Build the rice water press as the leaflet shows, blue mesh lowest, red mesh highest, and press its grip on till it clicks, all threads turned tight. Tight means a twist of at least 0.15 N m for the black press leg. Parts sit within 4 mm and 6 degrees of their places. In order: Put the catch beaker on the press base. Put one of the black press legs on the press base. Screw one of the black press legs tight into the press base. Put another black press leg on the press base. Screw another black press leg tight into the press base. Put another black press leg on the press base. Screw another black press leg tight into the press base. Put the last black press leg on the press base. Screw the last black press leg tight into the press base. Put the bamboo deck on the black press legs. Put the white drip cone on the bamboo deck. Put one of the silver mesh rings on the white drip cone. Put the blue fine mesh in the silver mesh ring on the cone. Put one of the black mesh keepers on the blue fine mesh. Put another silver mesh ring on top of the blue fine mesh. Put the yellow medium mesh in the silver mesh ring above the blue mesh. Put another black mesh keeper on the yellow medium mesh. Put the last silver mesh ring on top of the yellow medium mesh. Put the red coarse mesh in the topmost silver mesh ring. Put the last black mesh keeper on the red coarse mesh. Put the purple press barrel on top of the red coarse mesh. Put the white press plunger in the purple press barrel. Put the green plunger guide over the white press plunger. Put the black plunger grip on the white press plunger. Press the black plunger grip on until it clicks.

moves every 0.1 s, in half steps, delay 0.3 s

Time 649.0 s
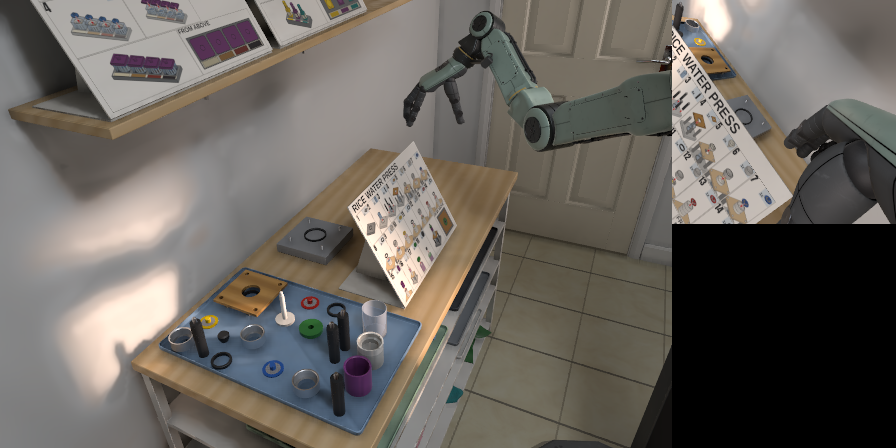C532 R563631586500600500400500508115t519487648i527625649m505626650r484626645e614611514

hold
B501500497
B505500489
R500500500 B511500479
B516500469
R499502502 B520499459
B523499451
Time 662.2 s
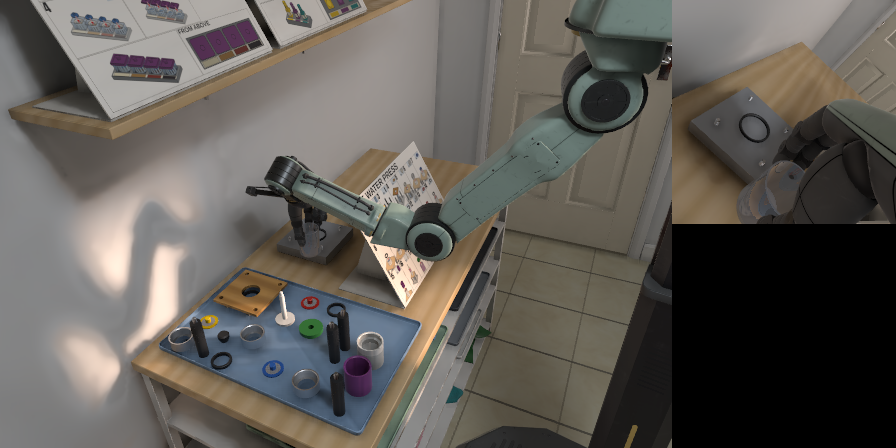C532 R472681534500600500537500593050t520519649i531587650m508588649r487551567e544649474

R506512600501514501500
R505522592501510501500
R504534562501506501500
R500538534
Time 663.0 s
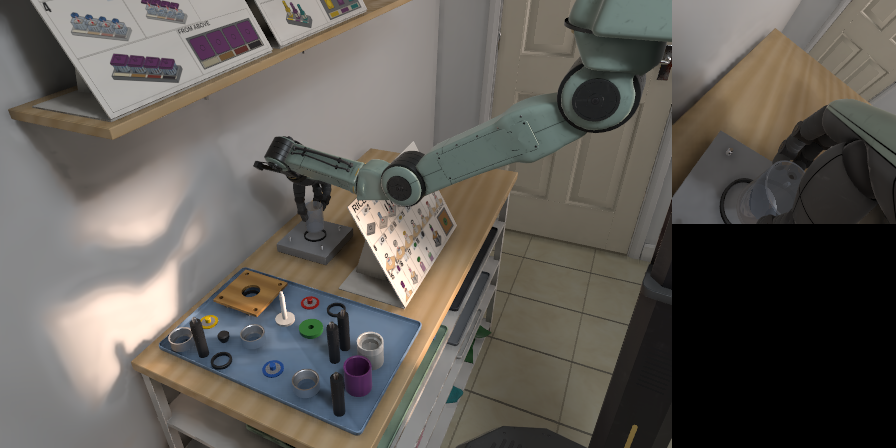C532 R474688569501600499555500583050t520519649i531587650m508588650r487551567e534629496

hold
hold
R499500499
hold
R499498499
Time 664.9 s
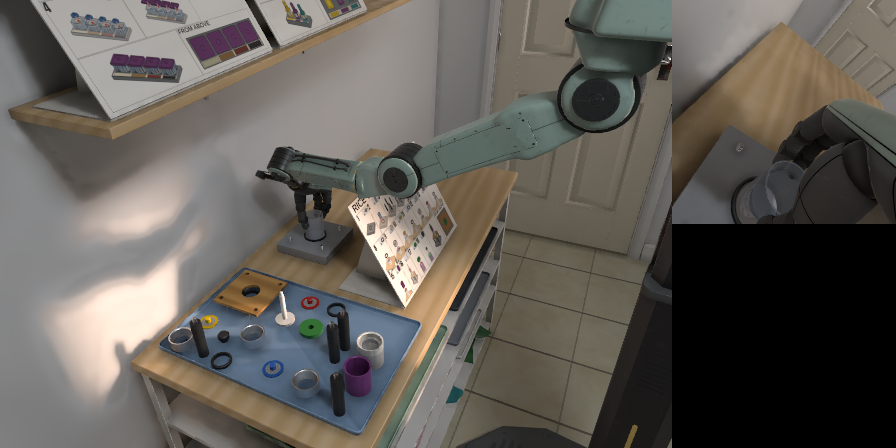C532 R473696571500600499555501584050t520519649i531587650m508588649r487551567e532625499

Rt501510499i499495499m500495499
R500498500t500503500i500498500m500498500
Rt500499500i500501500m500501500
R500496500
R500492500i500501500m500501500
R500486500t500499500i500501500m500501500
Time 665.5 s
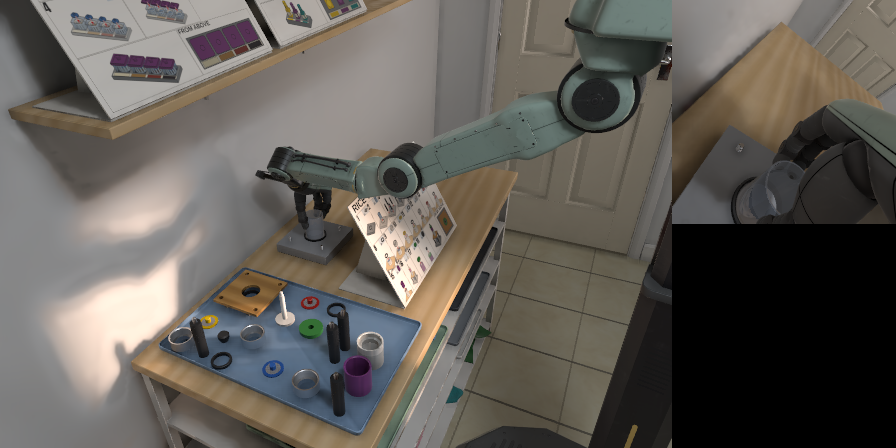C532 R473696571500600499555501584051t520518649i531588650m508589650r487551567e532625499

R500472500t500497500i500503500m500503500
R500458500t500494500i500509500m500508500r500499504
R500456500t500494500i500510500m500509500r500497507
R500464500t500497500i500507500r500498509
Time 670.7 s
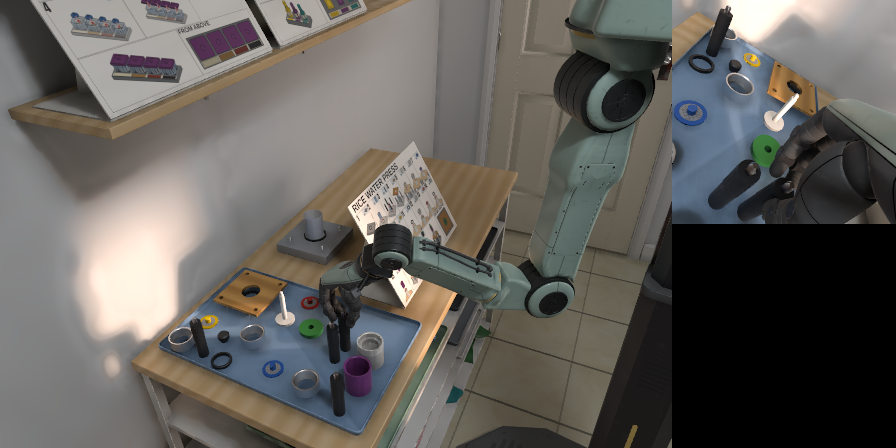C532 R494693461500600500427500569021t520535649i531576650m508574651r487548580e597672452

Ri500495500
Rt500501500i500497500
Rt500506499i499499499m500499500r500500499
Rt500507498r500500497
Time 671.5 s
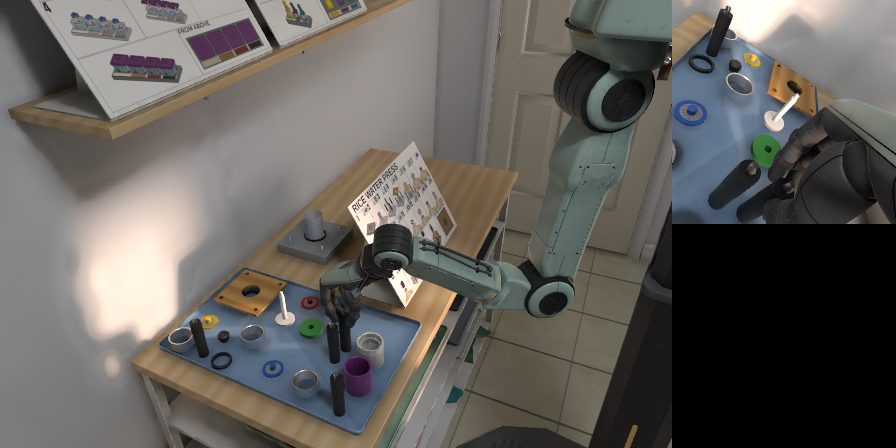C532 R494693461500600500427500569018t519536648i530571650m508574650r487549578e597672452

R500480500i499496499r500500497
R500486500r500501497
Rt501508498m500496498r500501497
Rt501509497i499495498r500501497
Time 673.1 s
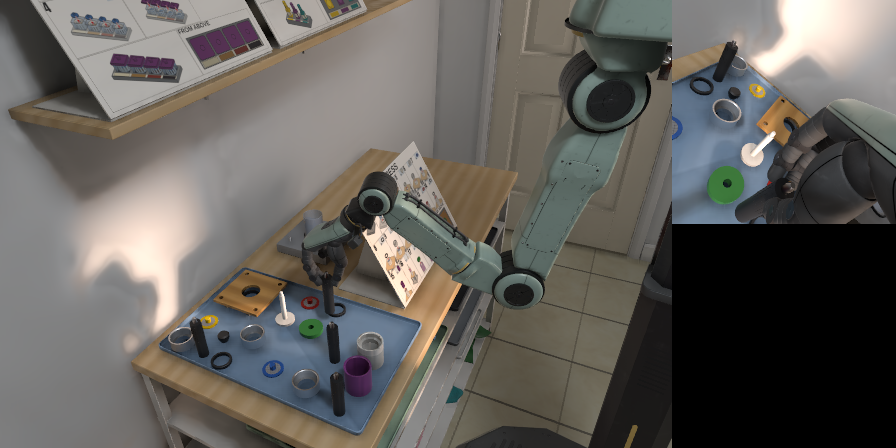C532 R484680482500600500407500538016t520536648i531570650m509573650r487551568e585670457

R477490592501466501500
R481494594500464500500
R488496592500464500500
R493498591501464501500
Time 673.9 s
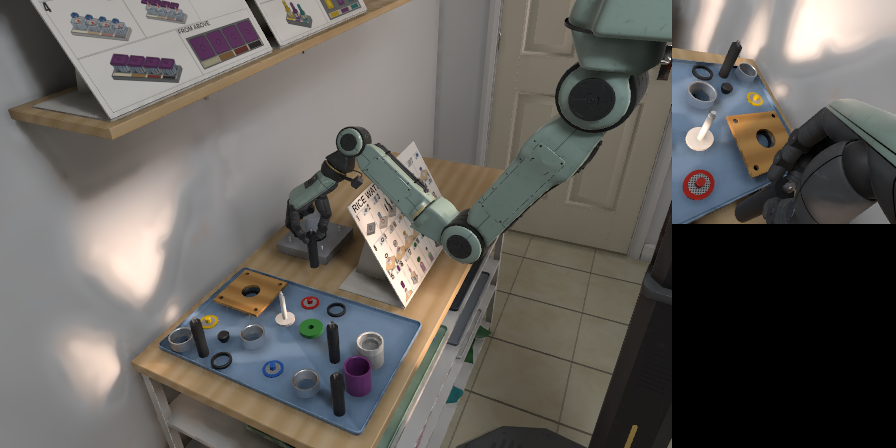C532 R475677522499600500402499482016t520536648i531570650m509573650r487551568e566659483

R501504576503466500500
R502508569503470500500
R502512555500474500500
R503514542500480500500
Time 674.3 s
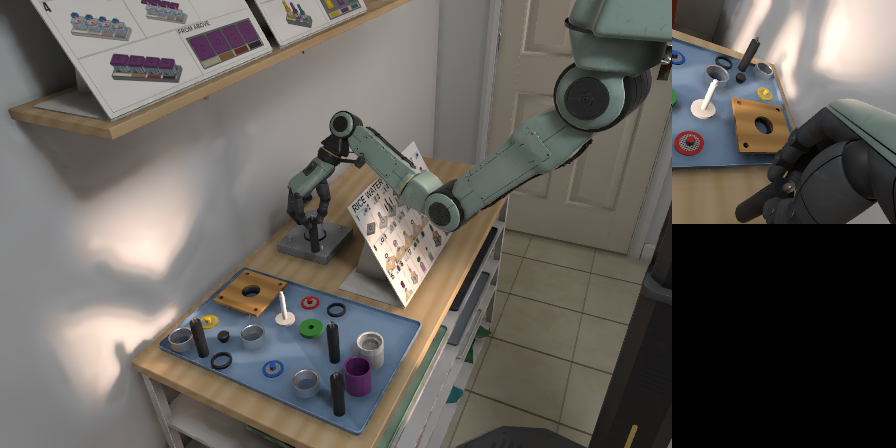C532 R475678540500600499410499456016t520536648i531570650m509573650r487551568e559649499

R502510524503488500500
hold
Rt501509498i499496499m499495498
Rt501506499i499497499m499496498
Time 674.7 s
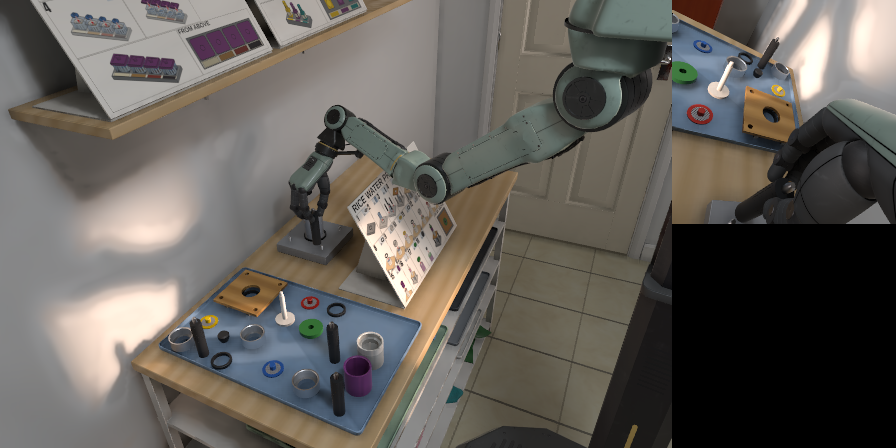C532 R476681552500600499419500441016t520536648i531570650m509573650r487551568e554637511

hold
R510502498500500503500
R523506497501500504500m500497499
R521510495501500504500
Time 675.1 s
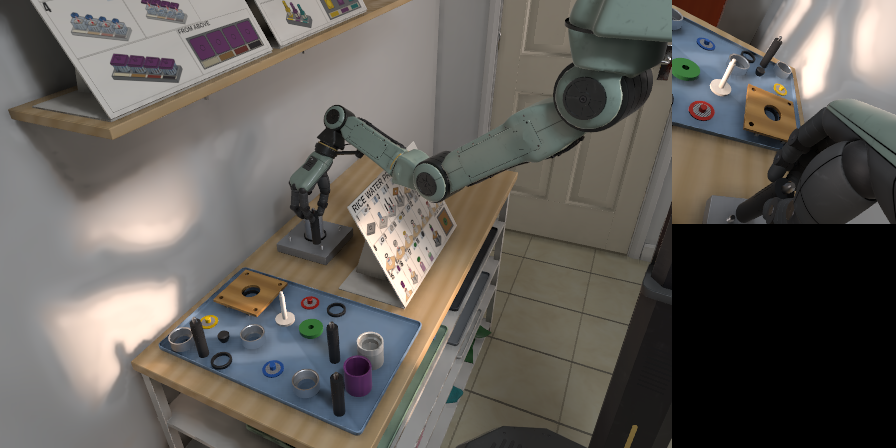C532 R476681552500600500420500440017t520536649i531571650m508573649r487551568e554636511

R510512496
R501514499
R499514501
R499512501
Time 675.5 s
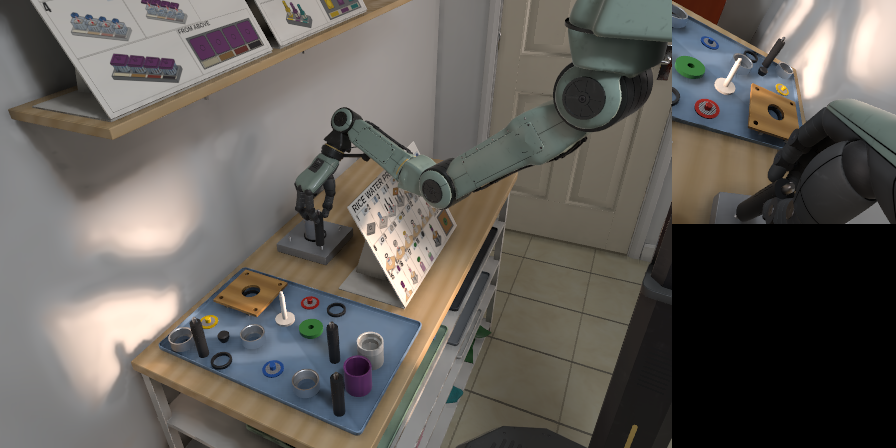C532 R479682552497600501420498440017t520535649i530570650m508573649r487551568e557640510

R500510500
R501506499
hold
hold
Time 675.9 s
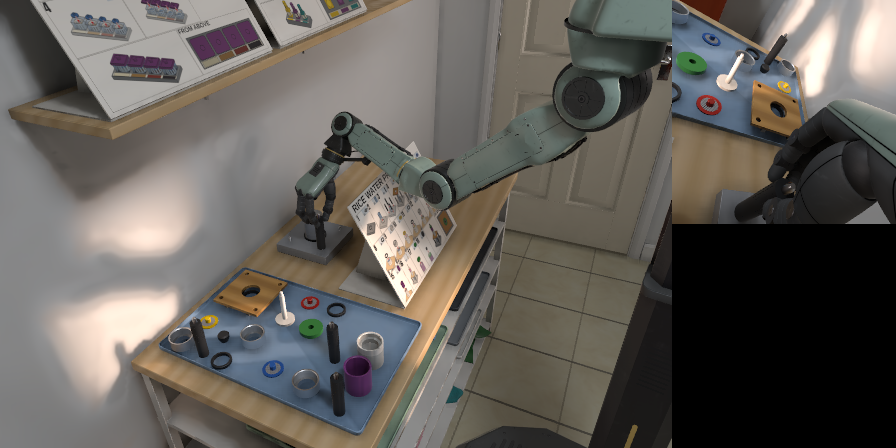C532 R479685552497600501420499440017t520536649i530571650m508573649r487551568e557641509

R500504500t500505499i500498500m500498499
Rt500501500i500499500m500499500
Rt500499500i500501500m500501500
hold
Rt500499500i500501500m500501500
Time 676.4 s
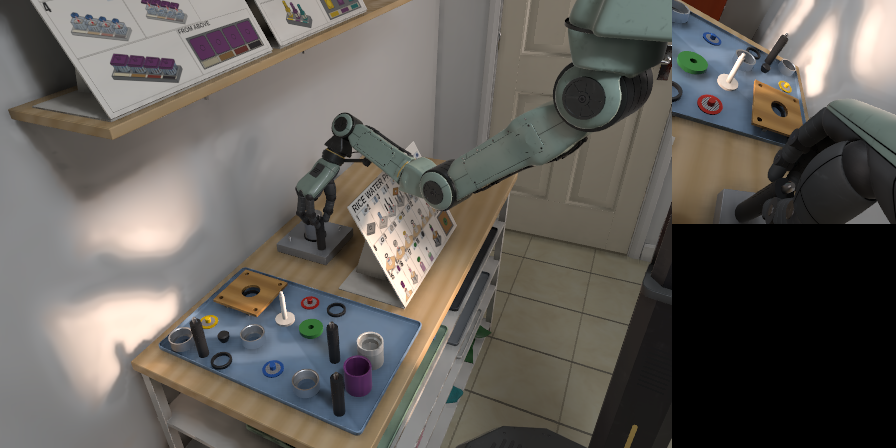C532 R479685552497600501420498440017t520536649i531571650m508573649r487551568e557641509

Rt500499500i500502500m500502500
R500500500t500496500i500504500m500504500
Rt500493500i500510500m500508500r500498504
Ri500510500m500508500r500497507
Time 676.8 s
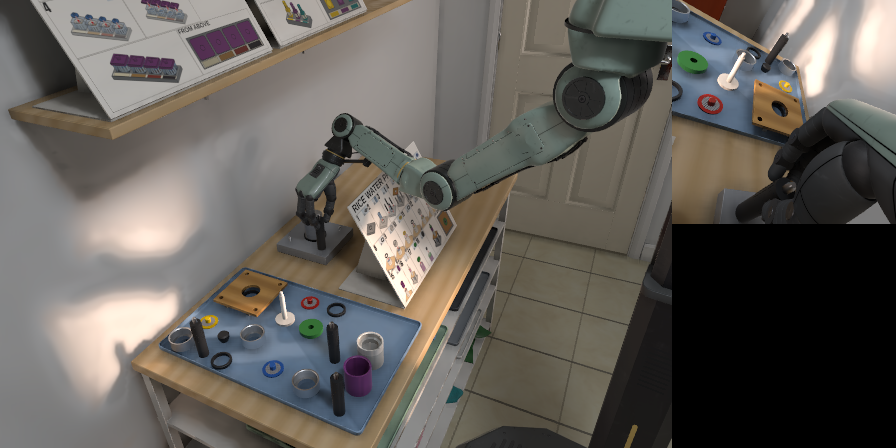C532 R479686552497600501420498440020t520534649i531572650m508574649r487551568e558641509

Rt500498500r500497508
Rr500499507
R499498499r500500505
R494496492500500497500
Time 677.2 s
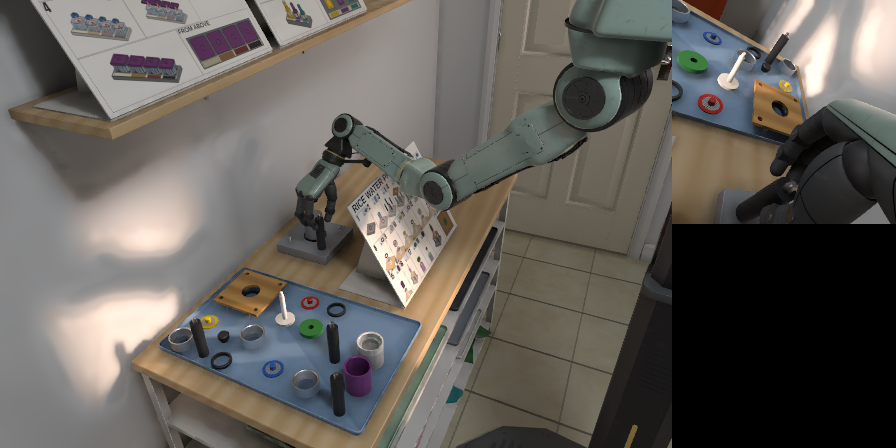C532 R479686552497600501420498440034t520528649i531581650m508581649r487549571e558641509

R490492485497500494500
R490494476r500500501
R490498473
R481500471
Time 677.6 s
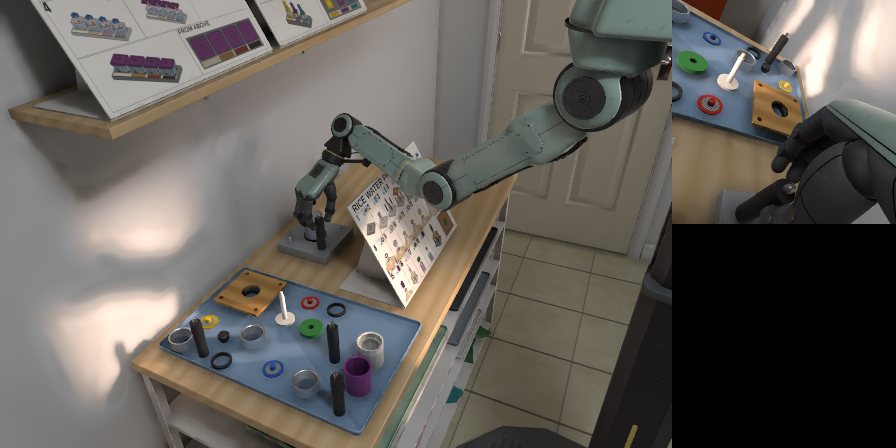C532 R479686551498600501420499440036t520528649i531584650m508583649r487548579e557641509

R470500474t500507499
R462502491t499510498
R458500509t496512498
R469500529t491510498
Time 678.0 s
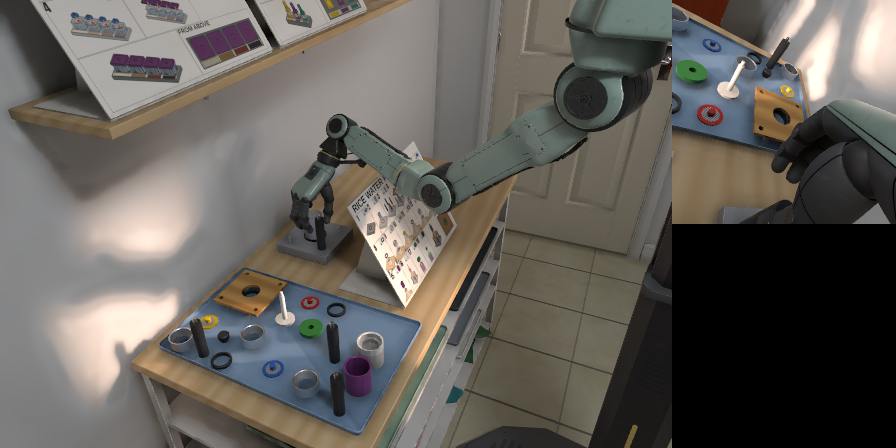C532 R477685546500600500420500440043t521521650i531584650m508583649r487548580e556641507

R489502543t490503499
R513502541t494499500
R530500526t497496500
R537498505t499495501
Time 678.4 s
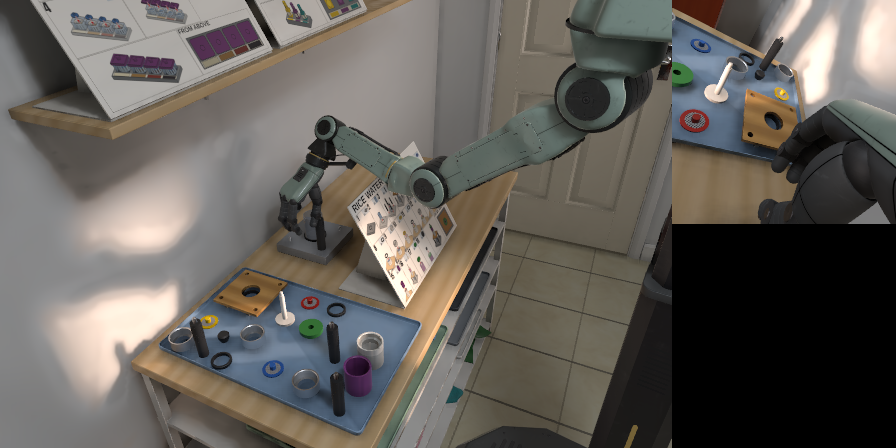C532 R469685546500600500420500440030t522535648i531584650m508583649r487548580e551636508

R534498488t501495501
R524502473t505495502
R509502462t508498501
R491500461t510502501
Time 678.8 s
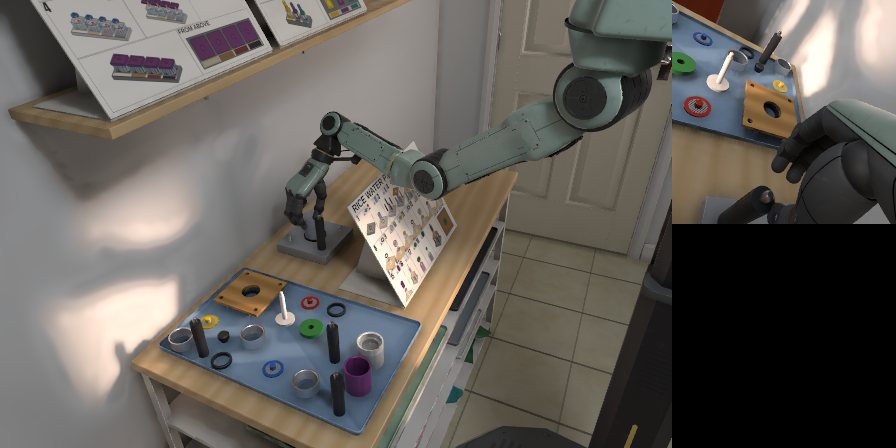C532 R474685552500600500420499440031t513533647i531584650m508583649r487548580e553636511

R471502466t510508500
R459502485t506512499
R458500506t500515498
R468498527t494512498
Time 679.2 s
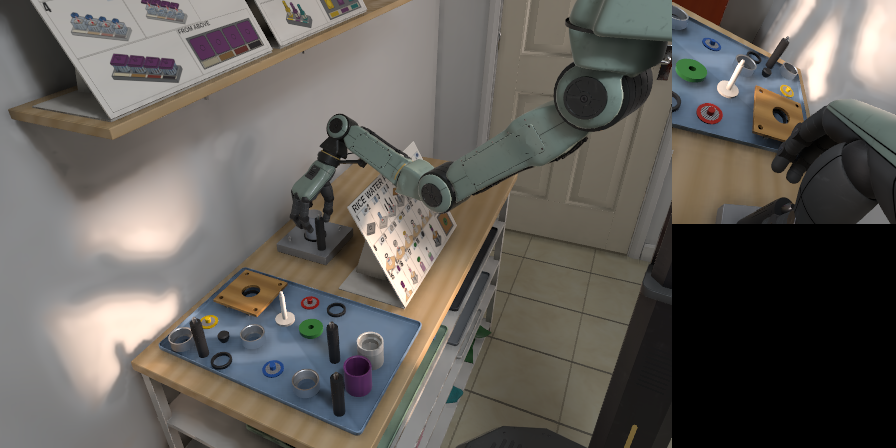C532 R477685546500600500420500440045t517519649i531584650m508583649r487548580e556642507

R489500543
R512502539t492499500
R529502528t494495501
R538500509t496490502
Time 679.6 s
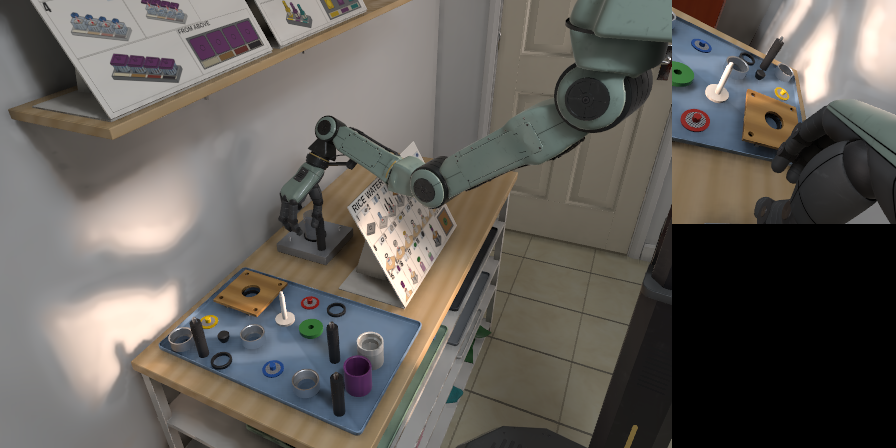C532 R469685546500600500420500440030t526535648i531584650m508583649r487548580e551636508

R538502490t500488502
R528502471t505489502
R512502459t508494502
R488500461t509500501
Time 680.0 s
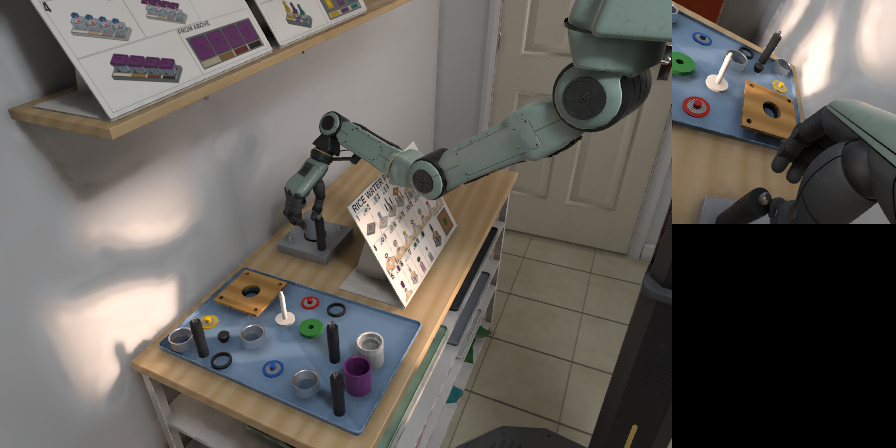C532 R473685552500600500420500440027t513537647i531584650m508583649r487548580e553635511

R470500468t508505500
R459500488t504509499
R459500508t499512499
R471500527t494512499
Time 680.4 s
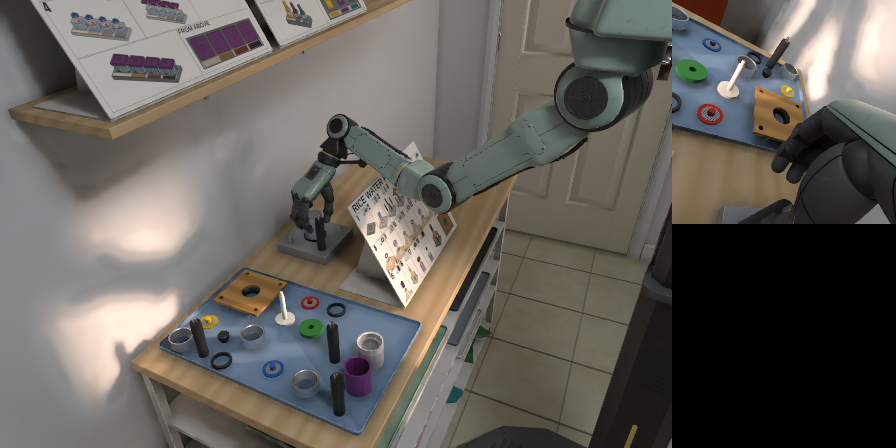C532 R477685546500600500420500440046t518519650i531584650m508583649r487548580e556642507

R488500541
R510500541t490501499
R529502531t491495500
R538502512t493490501
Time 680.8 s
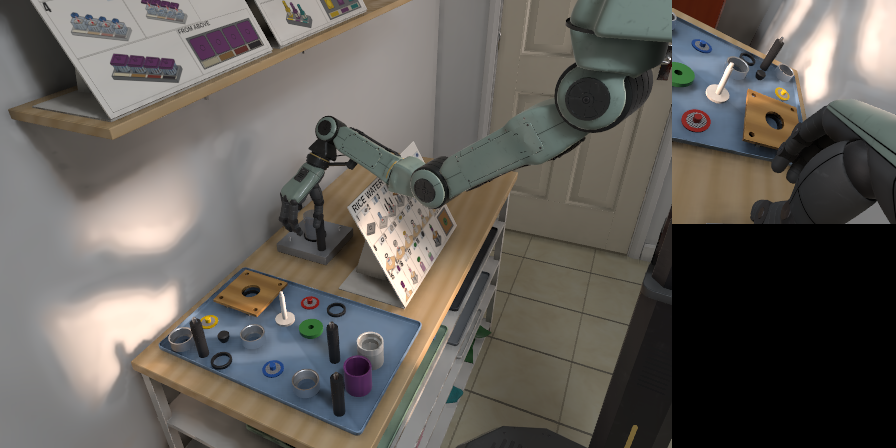C532 R469685546500600499420500440032t529532648i531584650m508583649r487548580e551637508

R539502491t498487502
R528502471t503487503
R515504467t508492502
R513508496t509499501
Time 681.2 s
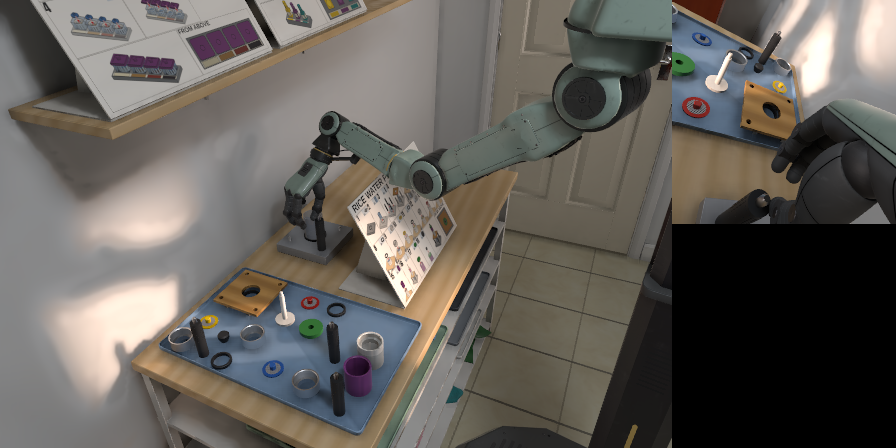C532 R473685552500600500420500440026t513538646i531584650m508583649r487548580e553636511

R513512524t508503500
R509508525t504504500
R504502510t501504500
R501498501t499504500
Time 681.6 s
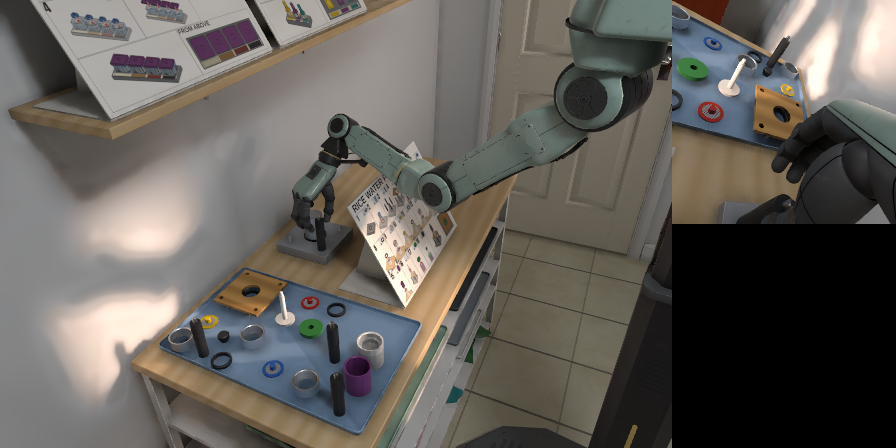C532 R478685549500600500420500440041t517523649i531584650m508583649r487548580e556641508

R500498500
hold
R499500499
R494494492
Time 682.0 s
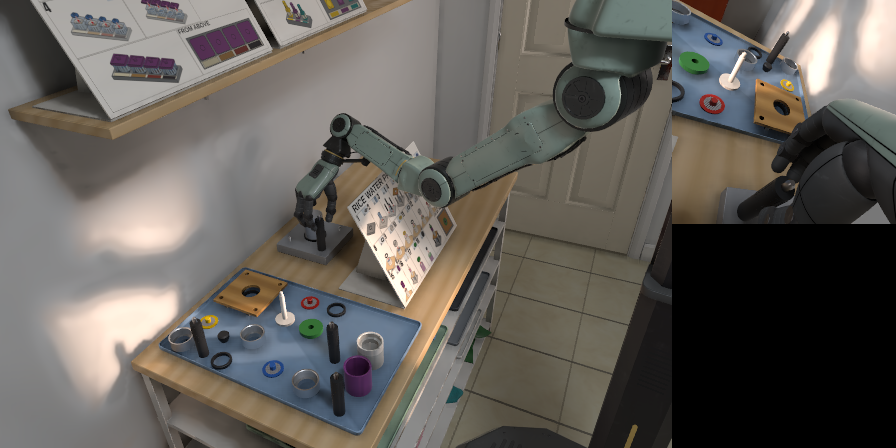C532 R479686552500600499420500440037t520527649i531584650m508583649r487548580e557639510

R490490482
R488494475
R490498470
R481500471
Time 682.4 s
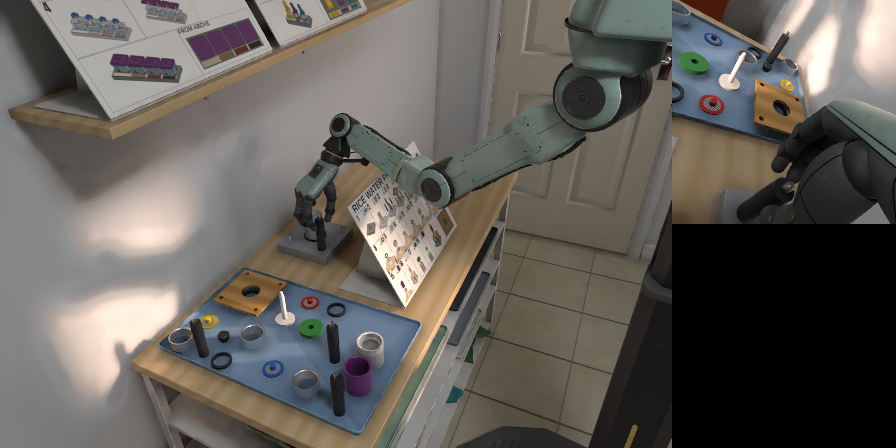C532 R479686551500600500420500440036t520529649i531584650m508583649r487548580e556640510

R470500476500500500500t501507499
R462500491t499510498
R459500508t496512498
R469500529t491510498
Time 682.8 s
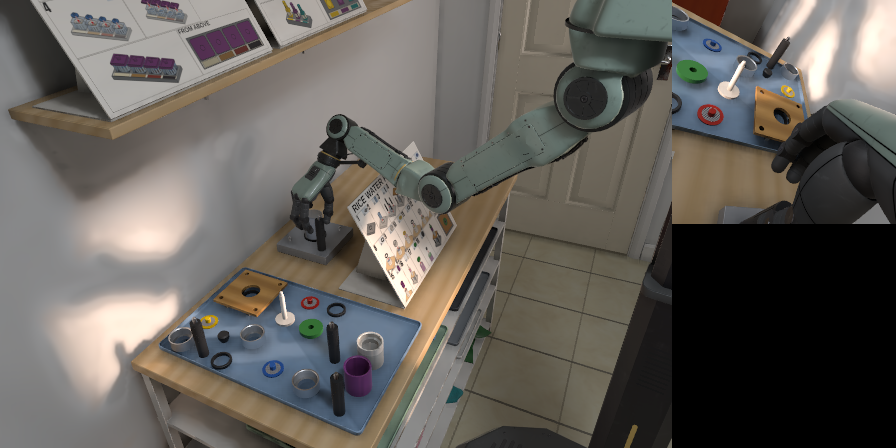C532 R477685546500600500420500440043t521521650i531584650m508583649r487548580e556642507

R489502543t490503499
R513502538t493499500
R529500525t496496500
R535498507t499495501
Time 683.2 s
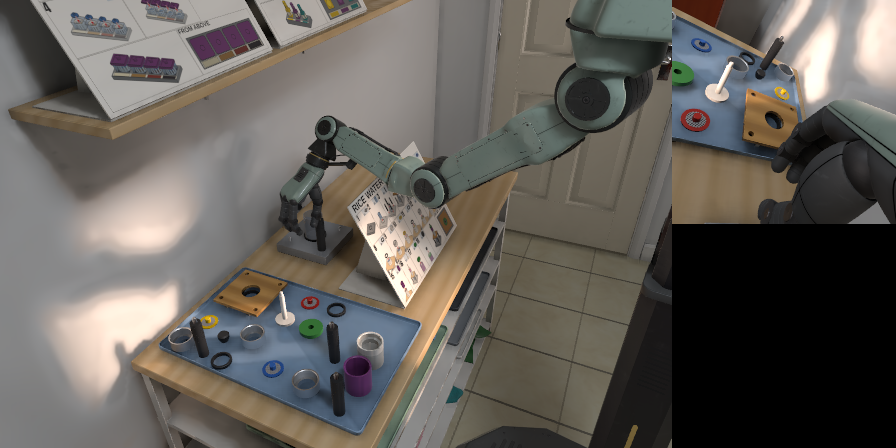C532 R469685546500600500420500440030t522534648i531584650m508583649r487548580e551636508

R534498488t502494501
R524502473t505495501
R509502465t509498501
R490500462t510502501
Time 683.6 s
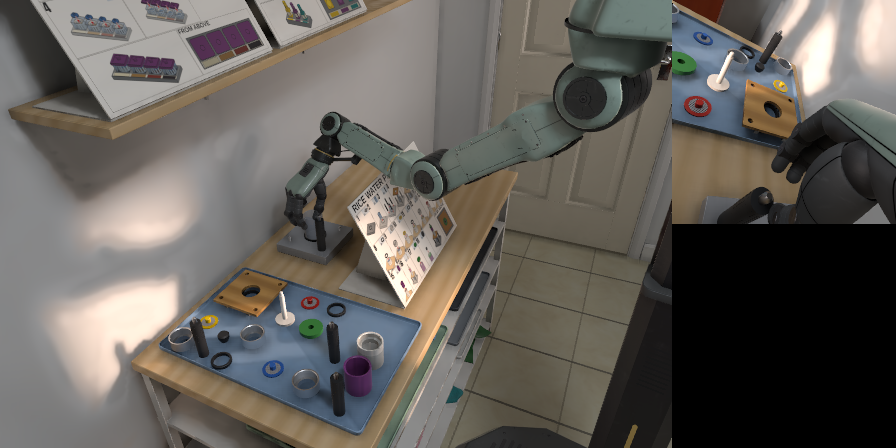C532 R474685552500600500420500440031t512533647i531584650m508583649r487548580e553636511

R471500466t510507500
R459500485t506512499
R459500508t500514499
R471500527t495512499
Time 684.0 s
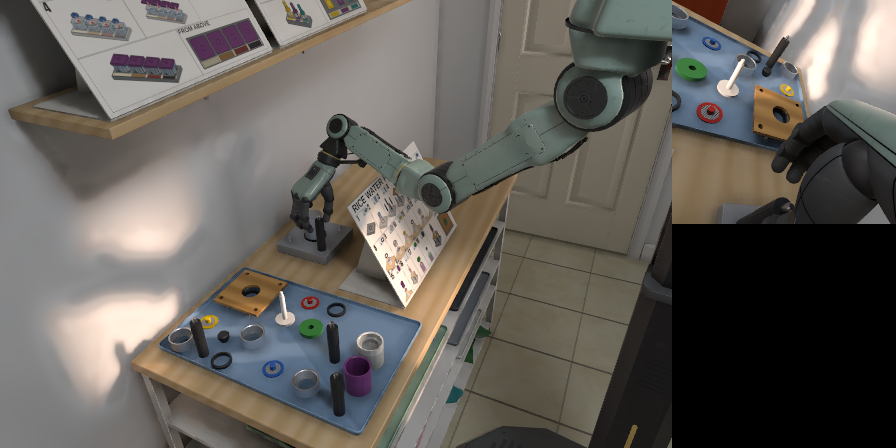C532 R477685547500600500420500440045t517519649i531584650m508583649r487548580e556641507

R489500540t492505500
R510500538t491499500
R527502527t493494501
R535502509t495490501
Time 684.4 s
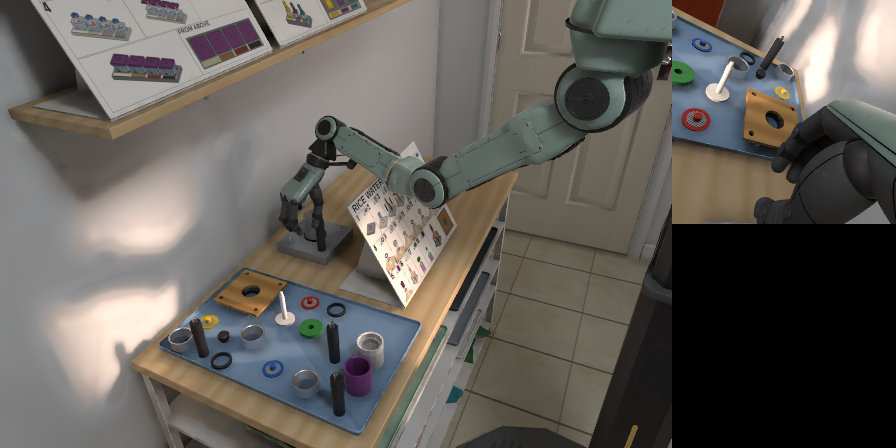C532 R469685546501600500420500440030t527535648i531584650m508583649r487548580e551637508

R538502492t499487502
R528502474t504486502
R515502462t510490502
R491502461t512497501
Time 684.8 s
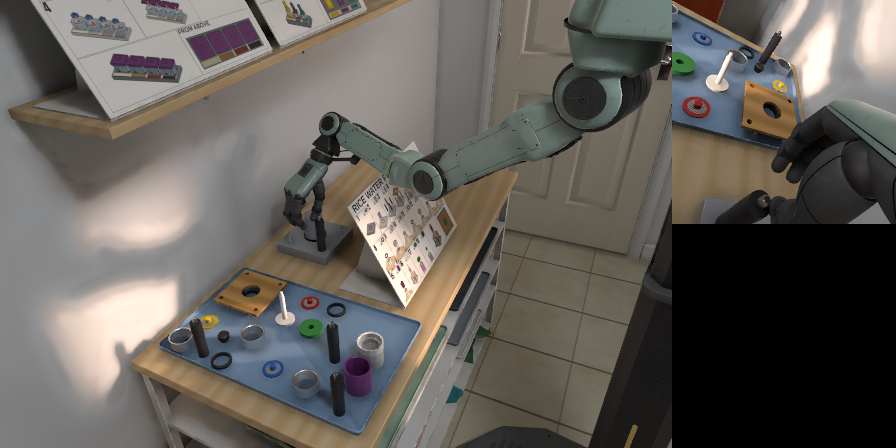C532 R473685552500600500420500440025t513539646i531584650m508583649r487548580e553636511

R477500466t510503501
R494500475t505508500
R521502490t501511499
R526506531t498507499
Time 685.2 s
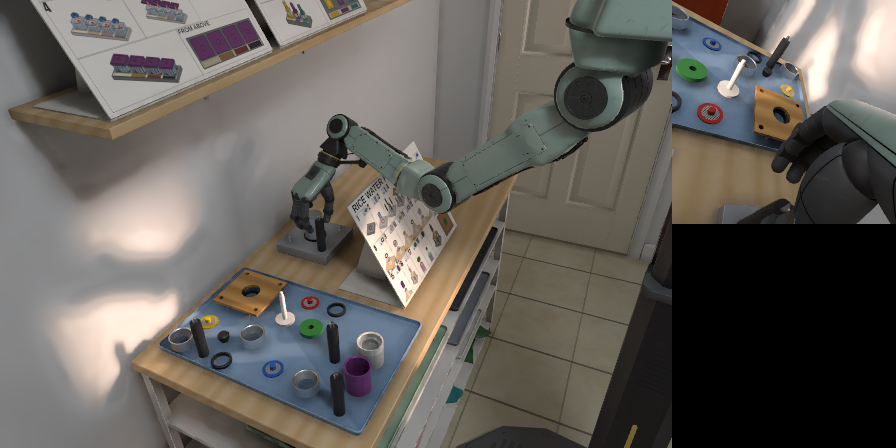C532 R477685546500600500420500440046t518519649i531584650m508583649r487548580e556642507

R519508566t496503499
R508506552t496501500
hold
R499500499
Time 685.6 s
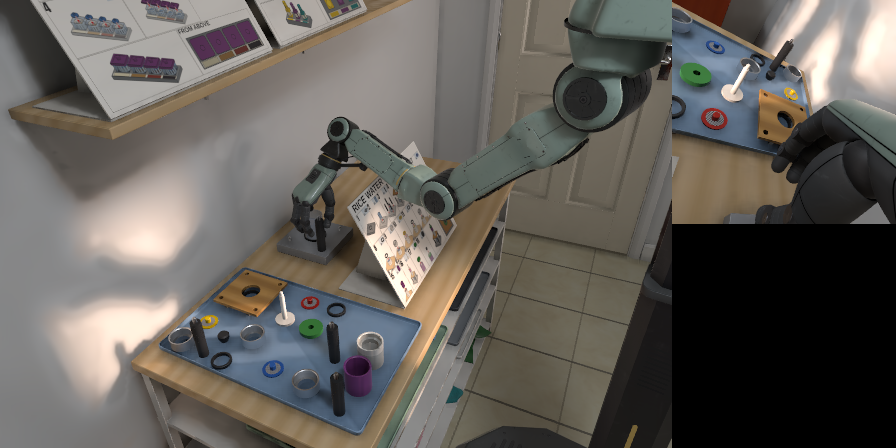C532 R478686545500600500420500440036t523528649i531584650m508583649r487548580e557643506

hold
hold
hold
hold
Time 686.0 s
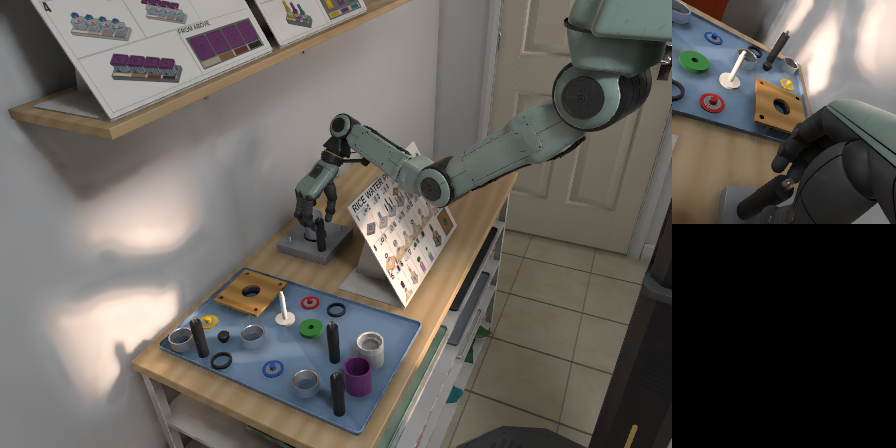C532 R479687552500600500420500440036t519529649i531584650m508583649r487548580e557639510

R500500500
hold
hold
hold
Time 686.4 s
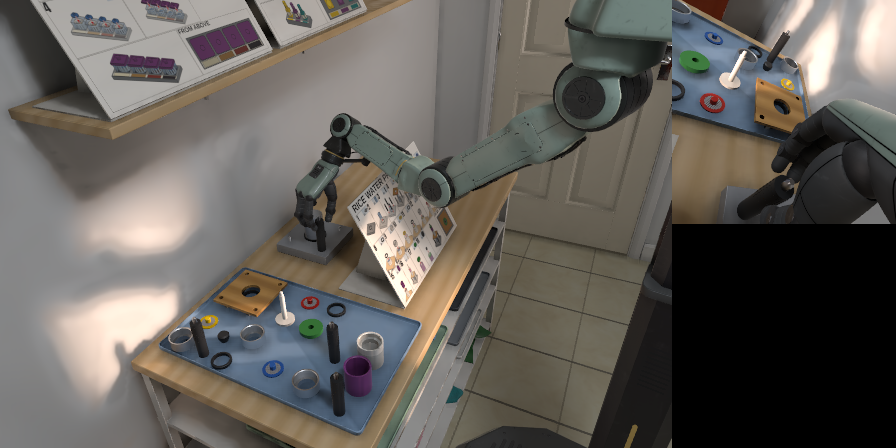C532 R479687552500600500420500440036t519529649i531584650m508583649r487548580e557639510

Rt500502500i500499500m500499501
Rt500505500i500495500m500496501
R500500500
Rt500505500i500495500m500494500
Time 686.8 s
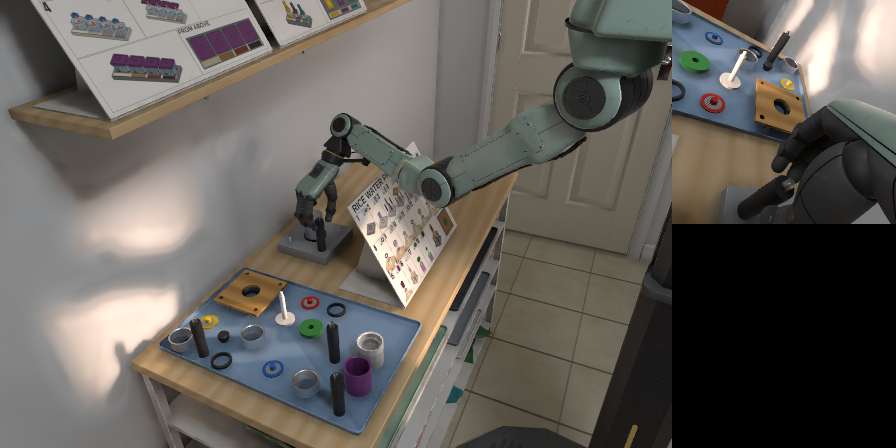C532 R480687552500600500420500440036t519529649i531584650m508583649r487548580e557639510

Rt500504500i500495500m500494500
Rt500504500i500495500m500494500
Rt500504500i500495500m500494500
Rt500504500i500499500m500499499
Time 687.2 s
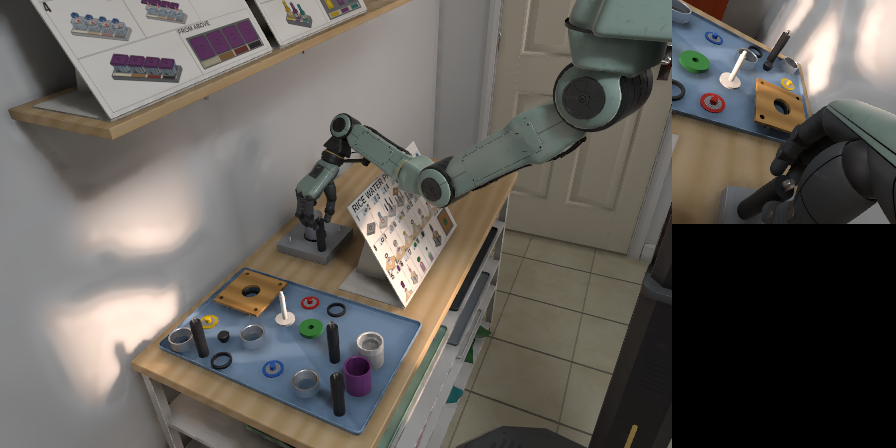C532 R480687552500600500420500440026t520534649i531579650m508579650r487548580e557639510

Rt500504499i500498499m500496498
Rt501514495i499493497m500492496r500501497
Rt502524491i498487496m500487494r500500496
Rt503526491i498487496m499485494
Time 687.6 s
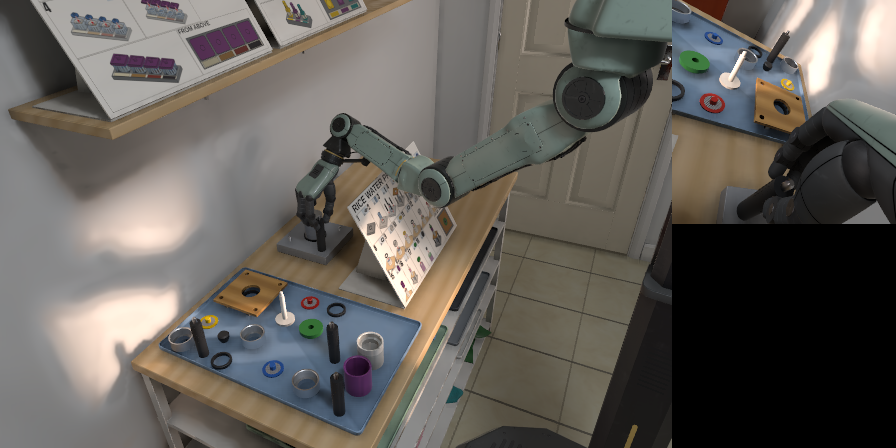C532 R479687552500600500420500440018t520537649i531575650m508575651r487548580e557639510

Rt502525491r500500497
R500500500r500500497
Rr500500497
Rr500501497
